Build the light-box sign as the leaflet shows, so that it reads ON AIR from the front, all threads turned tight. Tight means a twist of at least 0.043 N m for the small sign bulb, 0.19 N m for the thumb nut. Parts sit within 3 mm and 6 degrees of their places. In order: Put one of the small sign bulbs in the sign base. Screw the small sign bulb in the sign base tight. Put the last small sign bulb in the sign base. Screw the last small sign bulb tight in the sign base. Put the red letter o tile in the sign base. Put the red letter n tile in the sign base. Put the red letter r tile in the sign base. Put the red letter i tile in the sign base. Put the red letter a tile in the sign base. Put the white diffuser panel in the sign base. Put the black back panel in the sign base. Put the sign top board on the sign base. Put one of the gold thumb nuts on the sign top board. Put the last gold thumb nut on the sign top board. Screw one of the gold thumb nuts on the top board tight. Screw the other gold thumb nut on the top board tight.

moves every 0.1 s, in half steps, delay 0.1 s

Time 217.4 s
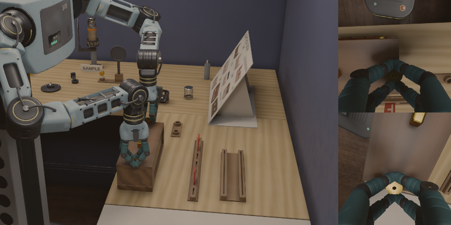C526 R477694570500600500600500506000t519497630i519504630m481503630r481497630e410641533 L485694639500600499527501596000t519502629i519495630m481497631r481503630e480628715

R499498502499648502500 L498500503502650501500
R498498503499648502500 L498500503500650500500
R498498503497650501500 L498498503500650500500
R498498503498650499500e495530525 L498498503500650500500
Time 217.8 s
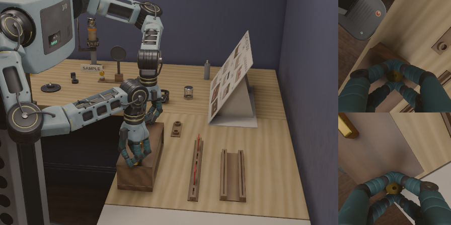C526 R477694570499600500568501426000t519497630i519504630m481503630r481497630e408646537 L485694639500600500592500539000t519502629i519495630m481497631r481503631e482623714

R499498502498650499500i500484491 L498500503500650500500
R499498502498650499500 L498500503500650500500e509476491
R501498503500650500500 L498500503500648500500
R501498503500650500500 L499500502500648500500
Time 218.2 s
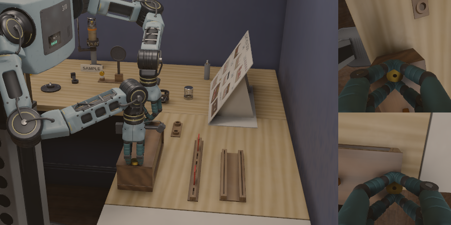C526 R477694570500600500485500401000t519497630i519504630m481503630r481497630e407652542 L485694639499600500588501453000t519502629i519495630m481497631r481504631e483620713

R499498502500640500500 L499498502500640500500i500516491
R499498502499598502500t500506497i500490495m500490494r500510495 L499498502500600500500t499497498i500510494m500511493r500488493
R499498502497542501500t500496499i500501499m500502498r500498499 L499500502501544498500t499505501i500499499m500498498r500500498
R499498502498468499500t499490501i500509501m500510501r500490502 L499500502501470498500t499511502i500491501m500489500r500509500
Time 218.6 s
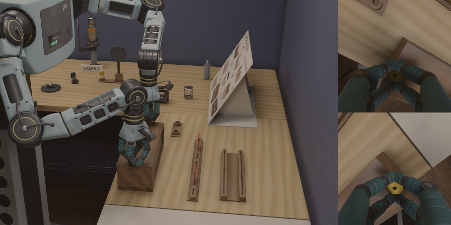C526 R477694570500600501423500437000t519497630i519504630m481504630r481497629e406658549 L485694639499600500534501406000t519502629i519496629m481498630r481505631e484617712

R499498502498410499500t499488502i500511502m500511502r500488502e508474465 L499498502500410500500t500512502i500489502m500488501r500510500e498506503
R499498502500372500500t499489502i500511502m500512502r500488502 L499498502498372499500t500511502i500488502m500487502r500511501
R497500501500358500500t500495500i500508501m500509501r500493501 L499498502498358499500m500493501r500509501
R497500501502354501500t500499500i500502500m500503500r500498500 L499500502500354500500t500501501i500498501m500498501r500504501
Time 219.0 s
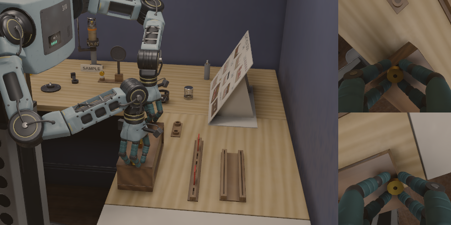C526 R477694570500600499464499407013t518485631i519514631m481514631r481486631e407655545 L485694639500600500576500435013t519515631i519486631m481486631r481514631e484618713

R497498501500354500500t500501500m500499500 L499500502500352500500t500499500i500501500r500500501
R497498501500354500500t500501499i500497499m500497499r500503499 L497500501500352500500t500498500m500501500r500498500
R497498501500354500500t500506498i500490497m500490497r500510497 L497498501500352500500e494518503
R497500501502352501500t500501500i500499500m500499500r500501500 L497500501500354500500
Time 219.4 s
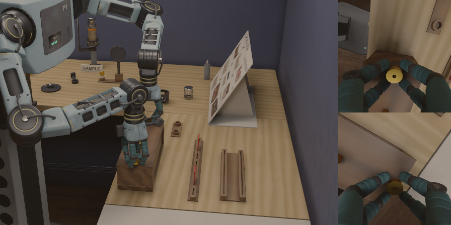C526 R477694570500600499548499412013t518485631i519514631m481515631r481486631e408649539 L485694639500600500599500517013t519515631i519485631m481485631r481515631e483622714

R498498499502352501500 L499500502500354500500
R498498499502352501500 L499500502500352500500
R499498502500354500500 L499500502500352500500e492520502
R499498502500354500500 L497498501500352500500
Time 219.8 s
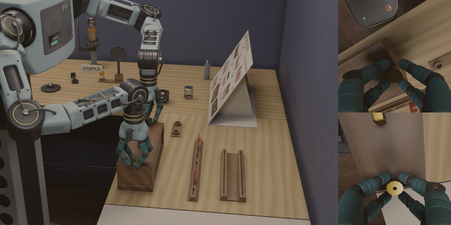C526 R477694570500600500598500482011t518486631i519513631m481514631r481487631e409644535 L485694639500600500550500587013t519514631i519485631m481486631r481515631e481625715

R499498502500354500500 L497498501500354500500
R498500499500354500500 L497500501500354500500
R498500499502352501500 L499500502498354499500
R497498501502352501500e511470485 L499500502498352499500e488522500
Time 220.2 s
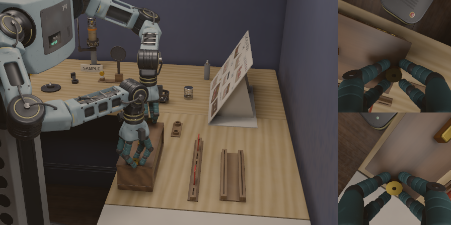C526 R477694570500600500577500564011t518486631i519514631m481514631r481487631e410639532 L485694639500600500465500594013t519514631i519485631m481486631r481514631e479629715

R497498501500352500500 L499500502500352500500
R499498502500354500500 L497500501500352500500
R499498502500354500500 L497500501500354500500
R497498501500354500500 L497500501501354498500
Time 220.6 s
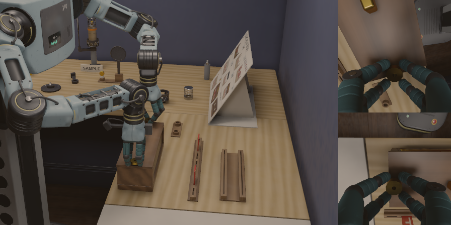C526 R477694570500600500499500600011t518486631i519514631m481514631r481487631e412634530 L485694639500600500405500533013t519514631i519485631m481486631r481514631e477634715

R497498501500352500500 L499500502501352498500e486526497
R497500501500352500500 L499500502501352498500
R499498502500352500500t500505500i500495500m500495500r500504500 L497500501500352500500t500494500i500505500m500505500r500495500
R500498500500354500500 L497500501500354500500
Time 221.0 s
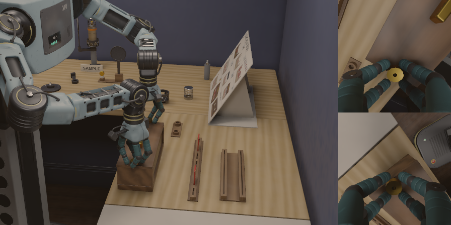C526 R477694570500600500422500563011t518486631i519514631m481514631r481487631e413631529 L485694639500600501415500448012t519514631i519486631m481486631r481514631e474639715

R499498502500362500500t500505500i500495500m500495500r500505500 L499500502501362498500t500494500i500505500m500505500r500495500
R499498502500402500500t500505500i500495500m500495500r500505500 L499500502501402498500t500499500i500505500m500505500r500495500e487518495
R499500502501448498500t500499500i500495500m500495500r500505500 L499500502501448498500i500505500m500505500r500495500
Rt500501500i500499500m500497500r500501500 Li500505500m500505500r500495500
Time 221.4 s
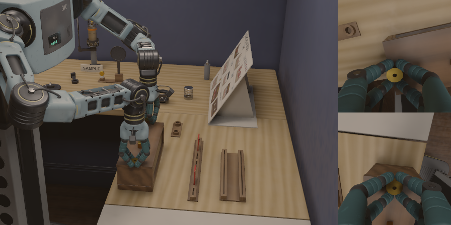C526 R477694570499600500400499496000t519493631i519509631m481508631r481491631e414629528 L485694639500600501471500404002t519509632i519491631m481491631r481508631e471644714

Rt500506498i500492497m500492497r500508497 Lt500495498i500504498m500504498r500496498
Rt500511495i500485492m500486492r500515492 Lt500490496i500510494m500511494r500490494
R499498502t500514493i500480489m500481489r500520489 L499500502t500485493i500517490m500518490r500482490
R499498502500526500500t500512494i500480489 L499498502500526500500i500518491m500519490r500481490
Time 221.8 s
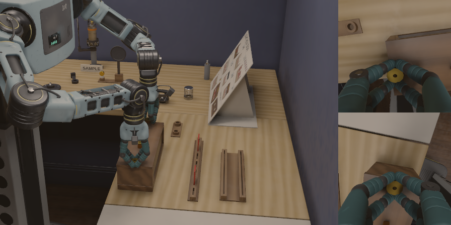C526 R477694570500600500400500492000t519495630i519507631m481505631r481494631e414629528 L485694639500600501475501403000t519507630i519494630m481494631r481506631e471644714

R499496502500574500500t500508497i500486494m500488494r500513494 L499498502498574499500t500492497i500512495m500512494r500488494
R499496502499616502500 L499496502498616499500
R499496502499640502500t500508496i500486493m500487493 L499498502500640500500t499492497i500513494m500513494r500487494
R499496502500646500500t499510495i500484491m500485492r500515492e499512506 L499498502500646500500t499490495i500515492m500514492r500485492e524466502
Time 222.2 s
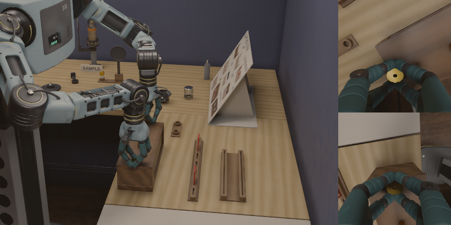C526 R477694570500600500407500536000t519495631i519506631m481505630r481494630e413630528 L485694639501600500435501424000t519506630i519494631m481495630r481506630e472642714

R499498502500648500500t499511494i500482490m500483491r500517491 L499498502500648500500t499489494i500517491m500516491r500483491
R499496502500648500500t499512494i500481489m500482490r500518490 L497498501499648502500t500488494i500518490m500517490r500482490
R499496502500648500500 L497496501500648500500
R499496502500650500500 L499496502500648500500
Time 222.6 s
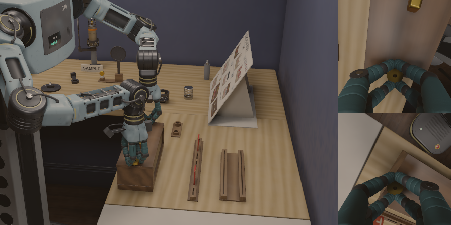C526 R477694570500600501469499595000t519495630i519506631m481505630r481494630e413632529 L485694639501600500400501502000t519505630i519494631m481495630r481506630e476637715

R498496503500650500500 L498498503500648500500e517468498
R498496503500650500500 L498498503502650501500
R498496503499648502500 L498496503502650501500
R498496503500648500500 L498496503500648500500
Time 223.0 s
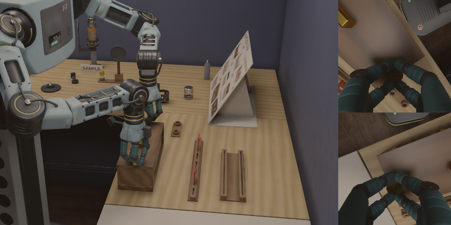C526 R477694570500600500554499584000t519495630i519506631m481505630r481494630e411636531 L485694639500600500439500579000t519505630i519494631m481495630r481506630e478632715

R498496503500648500500 L498496503500648500500
R498496503500648500500 L498498503500648500500e512474495
R498496503500648500500 L499498502500650500500
R499496502500648500500e497522517 L499496502500650500500
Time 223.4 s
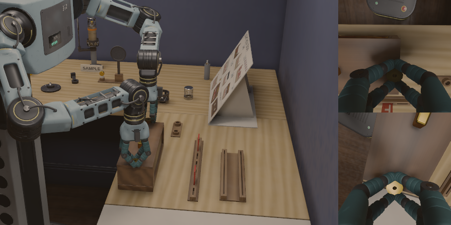C526 R477694570500600500599500511000t519495630i519506631m481505630r481494630e410641533 L485694639500600500523500597000t519505630i519494631m481495630r481506630e480628715

R499496502500650500500 L499496502500648500500m500517491
R498496503500650500500 L498498503500648500500
R498496503499650502500 L499498502500648500500
R498496503499648502500 L498498503500650500500e510474490
